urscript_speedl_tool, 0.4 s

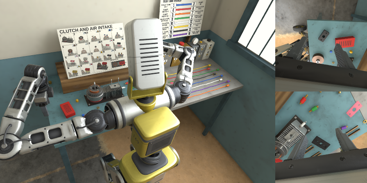R 75 747 977, 0 100 0, 100 0 -3, 69. L -356 720 608, 1 100 0, -25 0 97, 69. Base. Camera 1696, 7 68 73, 99 -10 0

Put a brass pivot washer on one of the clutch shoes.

speedl(in_tool([0.093, 0.234, -0.015, 0.00, 0.00, 0.00]), a=5) # right
rq_move(95) # right
speedl(in_tool([0.000, 0.000, 0.000, 0.00, 0.00, 0.00]), a=5) # left
rq_move(95) # left
set_base([0.000, 0.000, 0.000])
